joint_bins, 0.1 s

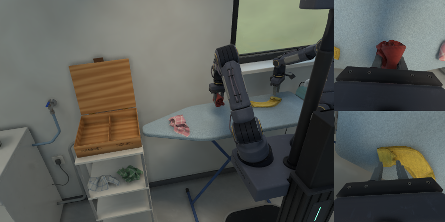R joints 2 39 1 83 -31 58 -20, 552 -263 959, 6 -9 -99, -57 81 -10, 34. L joints -19 34 -12 91 -15 59 17, 499 163 992, 0 0 -100, -1 100 0, 31. Torso joints 540. Base. Camera -713 662 1745, 84 -12 -53, -18 -98 -7

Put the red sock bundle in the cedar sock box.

132 131 130 121 133 134 121 78 128 128 128 128 128 128 128 69 128 128 128 128
